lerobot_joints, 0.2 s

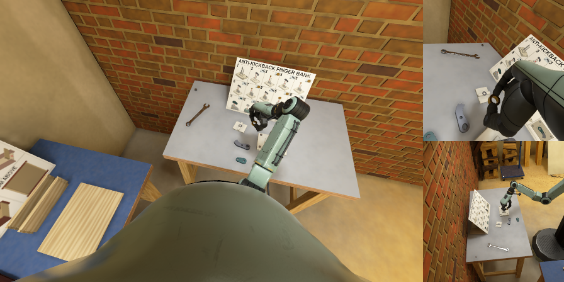R joints 30 26 92 33 -95 -37, 645 -172 1014, -3 14 -99, 94 34 2, 9, tips 22 36 128, 24 74 131, 8 54 76, -14 52 67. Torso joints 743. Base. Camera 99 4 1709, 53 3 -85, 5 -100 0
{"j1.pos": 29.7, "j2.pos": 26.0, "j3.pos": 91.9, "j4.pos": 33.1, "j5.pos": -94.9, "j6.pos": -37.1, "grip.pos": 8, "thumb_x.pos": 22.3, "thumb_y.pos": 36.2, "thumb_z.pos": 128.4, "index_x.pos": 23.7, "index_y.pos": 74.2, "index_z.pos": 130.7, "middle_x.pos": 8.1, "middle_y.pos": 53.6, "middle_z.pos": 76.1, "ring_x.pos": -13.6, "ring_y.pos": 51.5, "ring_z.pos": 67.3, "t1.pos": 743.4, "forward.pos": 0.0, "left.pos": 0.0, "turn_left.pos": 0.0}

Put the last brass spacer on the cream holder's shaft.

{"j1.pos": 34.3, "j2.pos": 30.3, "j3.pos": 86.1, "j4.pos": 34.7, "j5.pos": -96.2, "j6.pos": -42.4, "grip.pos": 0, "thumb_x.pos": 22.9, "thumb_y.pos": 43.1, "thumb_z.pos": 125.4, "index_x.pos": 24.7, "index_y.pos": 66.9, "index_z.pos": 127.6, "middle_x.pos": 8.1, "middle_y.pos": 52.9, "middle_z.pos": 76.6, "ring_x.pos": -13.6, "ring_y.pos": 51.6, "ring_z.pos": 67.2, "t1.pos": 743.3, "forward.pos": -0.1, "left.pos": 0.0, "turn_left.pos": 0.0}
